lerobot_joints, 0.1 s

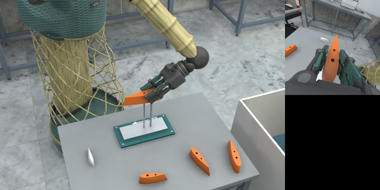R joints 121 2 18 78 128 96 154, 787 -260 212, -41 -71 -56, -87 50 0, 33. Torso joints 704. Camera 1421 -1008 1104, -49 55 -68, 74 67 0
{"j1.pos": 121.4, "j2.pos": 2.3, "j3.pos": 17.9, "j4.pos": 77.8, "j5.pos": 127.8, "j6.pos": 96.1, "j7.pos": 153.6, "grip.pos": 30, "t1.pos": 704.0}

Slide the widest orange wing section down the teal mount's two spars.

{"j1.pos": 118.6, "j2.pos": 1.9, "j3.pos": 17.6, "j4.pos": 77.3, "j5.pos": 127.5, "j6.pos": 94.2, "j7.pos": 155.1, "grip.pos": 0, "t1.pos": 703.8}
